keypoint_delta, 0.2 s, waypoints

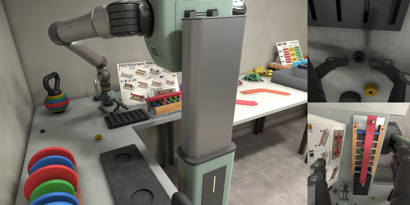R 156 288 1253, 0 100 0, 55 0 -83, 126, tips 0 -76 145, 23 74 147, 0 74 147, -23 74 147. L -289 534 1125, 4 100 2, -92 5 -39, 34, tips 0 27 129, 23 -101 131, 0 -25 131, -23 -100 131. Base. Camera 548, -2 39 92, 100 4 0

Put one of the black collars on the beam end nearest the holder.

R500500500503500496497500503t500501500i500499500m500499500r500500500 L500513500495500498503500502t500500500i500497497m500500500r500498498 B500500500
